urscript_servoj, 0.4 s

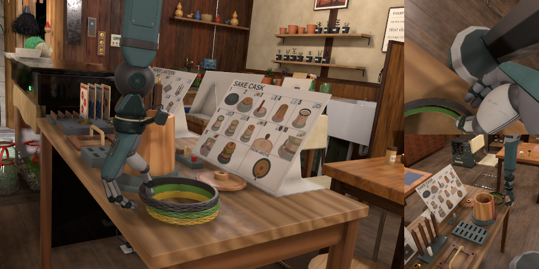R joints -3 74 109 0 171, 437 10 40, 54 12 -83, -81 -17 -56, 25, tips 15 27 125, 21 67 125, 4 67 125. Torso joints 890. Base. Camera 360 -691 323, 26 94 -20, 96 -25 9
servoj([-0.0504, 1.2867, 1.9085, 0.0032, 2.9841])
rq_move(188)
set_thumb([0.015, 0.027, 0.125])
set_index([0.021, 0.067, 0.125])
set_middle([0.004, 0.067, 0.125])
set_torso([0.890])
set_base([0.000, 0.000, 0.0000])

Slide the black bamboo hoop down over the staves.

servoj([-0.0556, 1.2905, 1.8978, -0.0434, 2.9897])
set_thumb([0.015, 0.027, 0.124])
set_index([0.021, 0.068, 0.125])
